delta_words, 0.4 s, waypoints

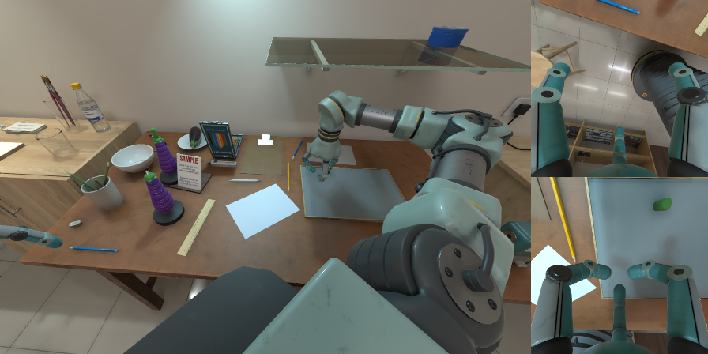R 188 468 512, 0 100 0, 84 0 -55, 26, tips 0 -21 133, 18 11 133, -18 10 133. L -451 335 127, 0 100 0, 75 0 66, 142, tips 0 82 147, 71 -41 147, -71 -41 147. Base. Head -41 43. Camera 546, 0 69 73, 100 0 0

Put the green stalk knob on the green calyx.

R right 63 down 8 away 77 ccw 18 open 1t500500500i500500500m500500500 L right 0 tipaway 0 B500500500
